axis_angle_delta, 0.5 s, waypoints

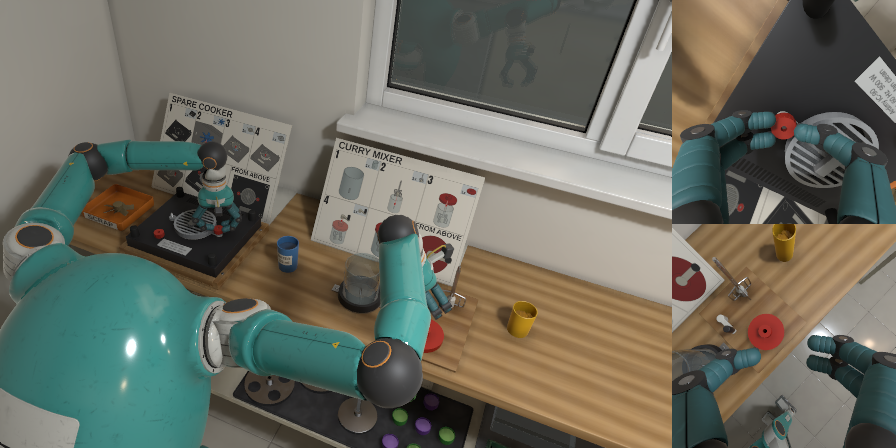R 380 -521 200, 33 -33 -88, -71 -70 0, 45, tips 0 -32 130, 12 31 131, -12 30 131. L 523 86 68, -1 1 -100, -55 83 2, 18, tips 0 19 129, 12 -16 131, -12 -16 131. Base. Camera -462 -585 1043, 74 25 -63, 36 -93 6

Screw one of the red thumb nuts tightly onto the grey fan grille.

right position: 0.0 0.0 0.0; gripper: 4.5; thumb: 0.0 0.0 0.0; index: 0.0 -0.1 0.0; middle: 0.0 0.0 0.0
left position: 0.1 -0.1 0.0; rotation: -0.12 0.59 -0.80 0.2; gripper: 2.6; thumb: 0.0 0.5 0.0; index: 0.0 -0.4 0.0; middle: 0.0 -0.4 0.0
base: 0.0 0.0 0.0
